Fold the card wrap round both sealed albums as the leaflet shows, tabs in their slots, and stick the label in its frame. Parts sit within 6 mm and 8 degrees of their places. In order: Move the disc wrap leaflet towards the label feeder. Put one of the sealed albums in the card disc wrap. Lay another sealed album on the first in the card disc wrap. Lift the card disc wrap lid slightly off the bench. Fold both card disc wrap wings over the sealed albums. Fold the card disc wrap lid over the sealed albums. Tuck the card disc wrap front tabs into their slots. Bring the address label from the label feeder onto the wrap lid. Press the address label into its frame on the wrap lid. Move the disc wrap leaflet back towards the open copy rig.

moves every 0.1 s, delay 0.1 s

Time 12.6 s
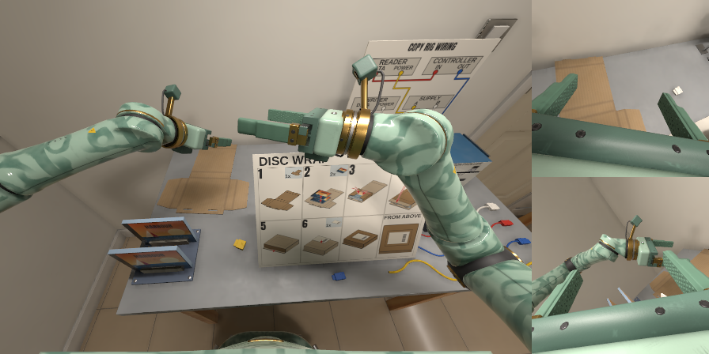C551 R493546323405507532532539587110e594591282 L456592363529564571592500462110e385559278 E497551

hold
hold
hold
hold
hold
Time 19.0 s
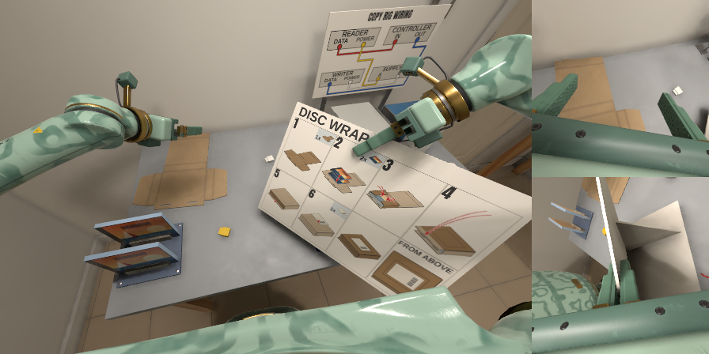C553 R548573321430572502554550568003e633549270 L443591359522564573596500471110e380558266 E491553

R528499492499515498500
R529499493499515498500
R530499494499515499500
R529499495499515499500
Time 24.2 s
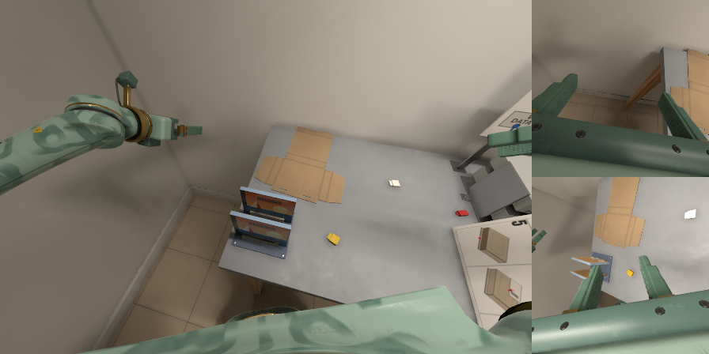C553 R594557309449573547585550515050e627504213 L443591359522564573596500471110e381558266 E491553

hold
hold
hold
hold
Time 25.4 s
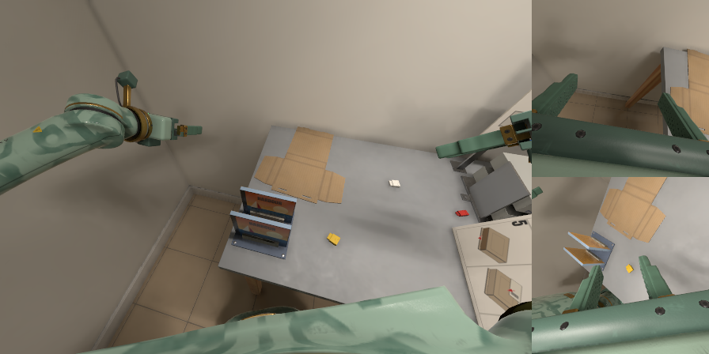C553 R578566314440575529577544547050e632506229 L443591359522564573596500472110e381558266 E491553

R450527499508470505500e511532548
R447525495509471509500e508541547
R448523492511473512500e505549541
R449520490513476516500e503556532
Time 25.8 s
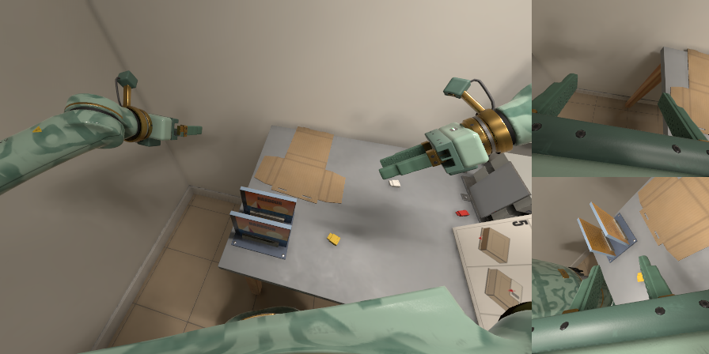C553 R556578313426566507544541580050e637519250 L443591359522564573596500472110e381558266 E491553

R453516489514481518500
R459512489514487519500e496567507
R466508491515492520500e492563497
R475506494515497519500e490558486
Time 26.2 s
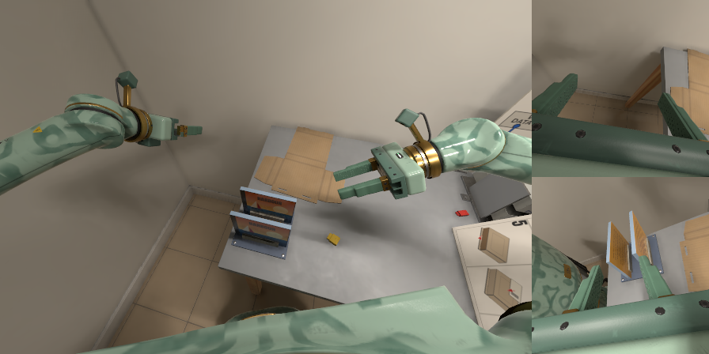C553 R536585309410544497511529595050e637547260 L443591359522564573596500471110e381558266 E491553

R484505498514501517500e487556477
R492506500512505514500e486549470
R498507501511508511500e485540466
R502507501510509508500e486531466
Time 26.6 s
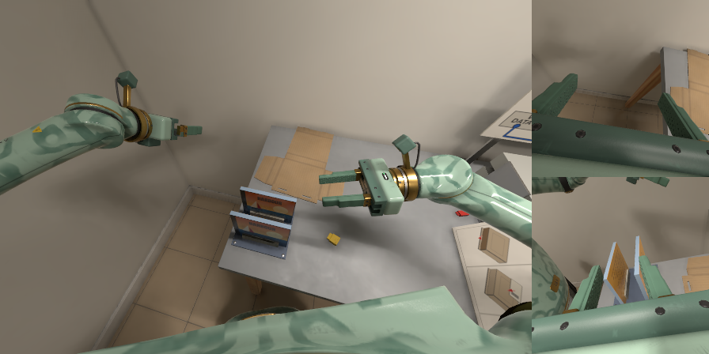C553 R531588308402521507510511599050e632571250 L443591359522564573596500471110e381558266 E491553

R505507502508509506500e487523469
R507507502505508504500e488517473
R507506501504507502500
R504505500503505501500
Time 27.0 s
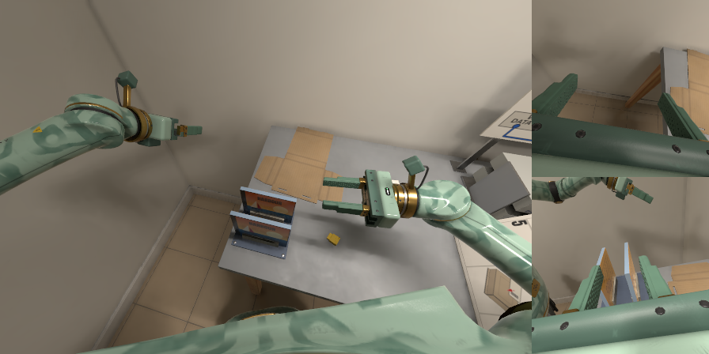C553 R533592309403511522522502597050e625583237 L443591359522564573596500471110e381558266 E491553

R502502500
hold
hold
hold
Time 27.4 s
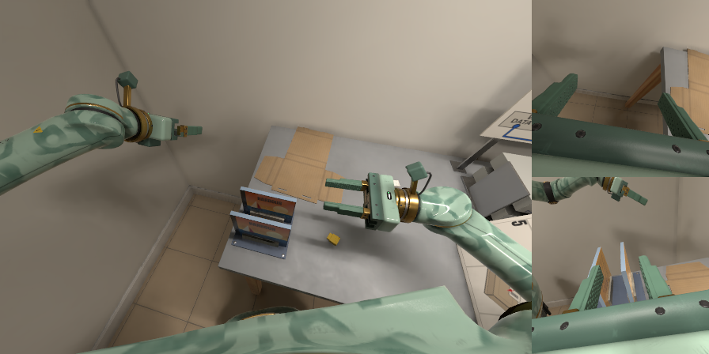C553 R534593309404510525525500597050e624584233 L443591359522564573596500471110e381558266 E491553

hold
Re498503499
Re489513494
Re480523489
Re474526489
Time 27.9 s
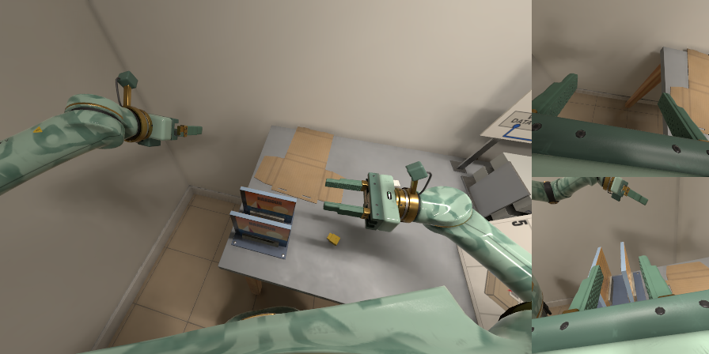C553 R534593309404510525525500597050e622586232 L443591359522564573596500471110e381558266 E491553

Re471526490
Re469525492
Re467524494
Re472519497
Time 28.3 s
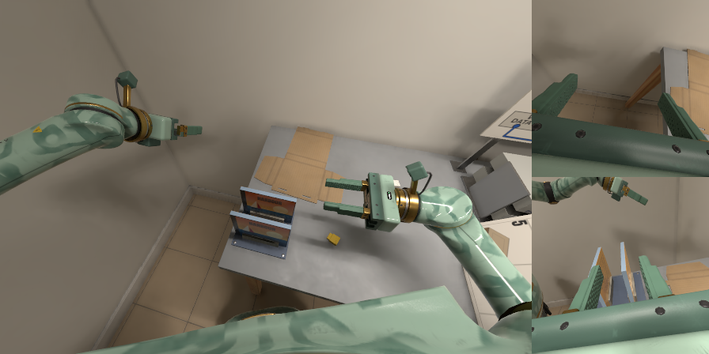C553 R534593309404510525525500597050e610598227 L443591359522564573596500471110e381558266 E491553

R500500501
hold
hold
R500499499
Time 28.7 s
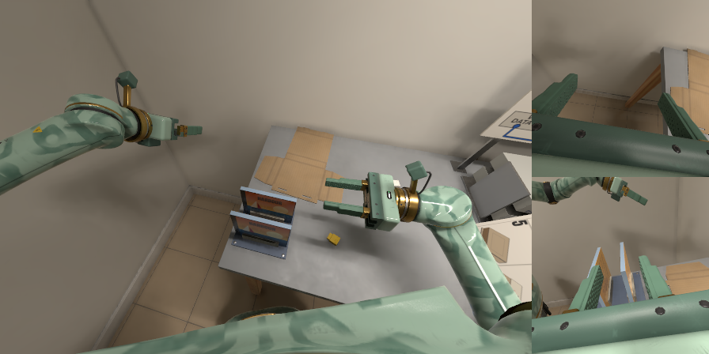C553 R534593309404510525525500597050e603603226 L443591359522564573596500471110e381558266 E491553

L500500500500500500468
R500510499 L510504498500504500500
R500526499500501500500 L527511495499511501460
R497535499500502500500e489504490 L538517493499514501473
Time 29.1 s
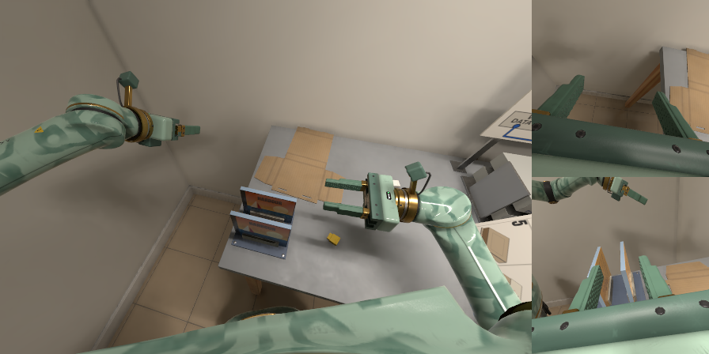C553 R534594309404510525525500597050e603603226 L445592358524564573595500469079e381558267 E491553

R494537500e487506493 L542521492499514500460
R489536501e487507498 L542525491499513500476
R484534503 L542527492499513500472
R487523503 L538530493500513501500
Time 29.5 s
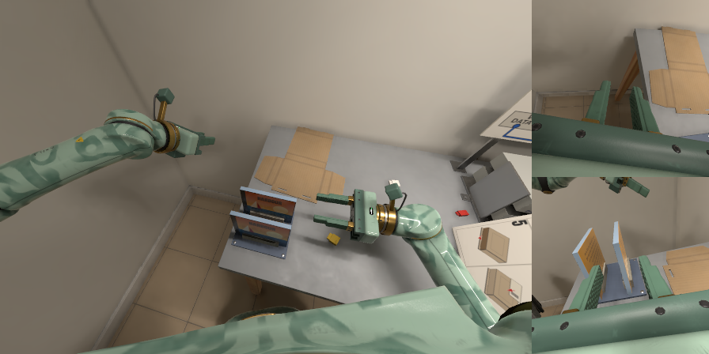C553 R531610309404510526527500596050e597605223 L463601355538566565587500450028e387563272 E491553

R494509501 L534535493500513501500
L523527495499510500500
L509511497
hold
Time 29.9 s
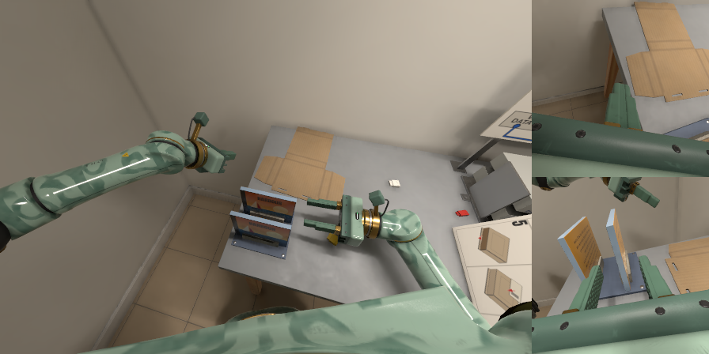C553 R527617310404510526527500596050e594607224 L477615352548567556576500435000e395569276 E491553

hold
R498500500
R488504502 L500500500
R476507505
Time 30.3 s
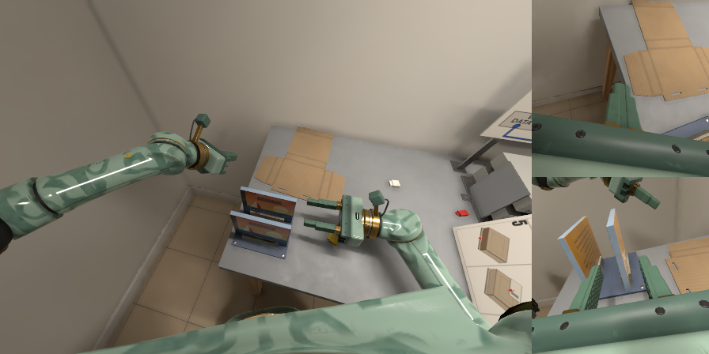C553 R527617310404511526527500596050e594607224 L477615352549567556575500434000e395569276 E491553

R472505506
R474503506
R485501504
R496500501
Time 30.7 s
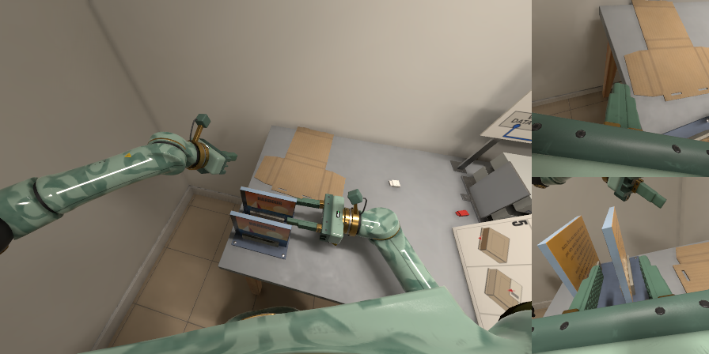C553 R516619313404510526526500596050e589610228 L477615352549567556575500434000e395569276 E491553

hold
R500500499500501500460
R500500500500501500460
R500499500501500500460
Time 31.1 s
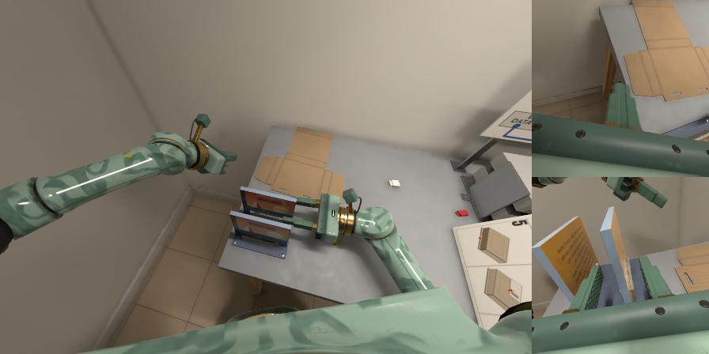C553 R515619313404511527527500596049e588610228 L477615352549567556575500434000e395569276 E491553

R500499500501500500482
R500499500500500500500
hold
R500498500
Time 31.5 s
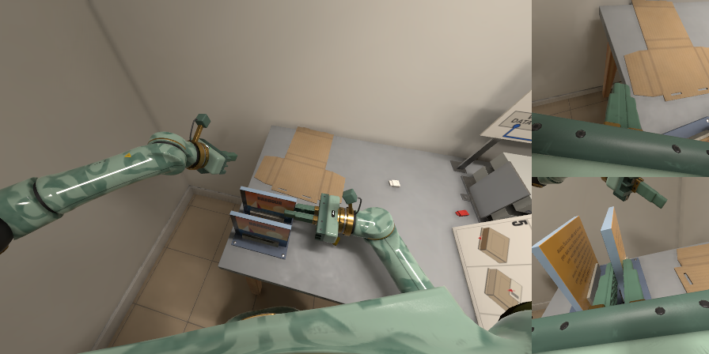C553 R515619313404511527527500596010e588610228 L477615352549567556575500434000e395569276 E491553

R500492499e498500499
R500484499e499500499
R500475499e503499501
R502469503e505499506
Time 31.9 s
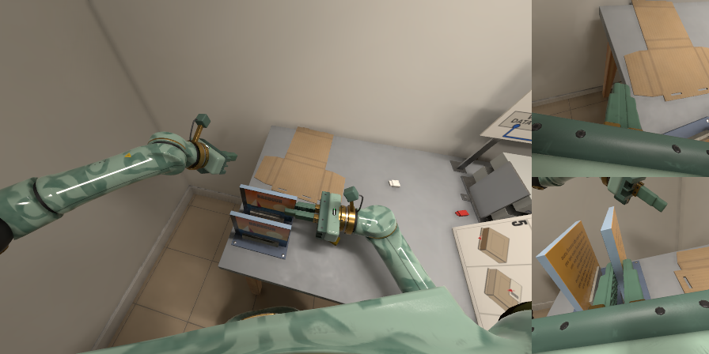C553 R515616313404511527527500596010e588610228 L477615352549567556575500434000e395569276 E491553

R509476518497500501500e505501520
R515488532493501501500
R515496531488503502500
R512498523484505502500
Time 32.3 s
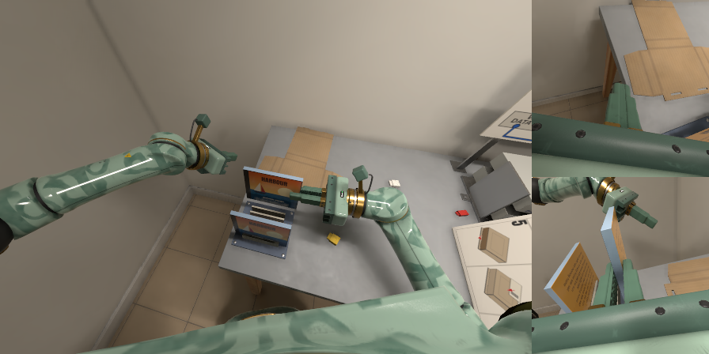C553 R518606320404512527527505596010e590610236 L477615352549567556575500434000e395569276 E491553

R510499518483505502500
R510500517483504502500
R511502517482504502500
R512501516482505502500
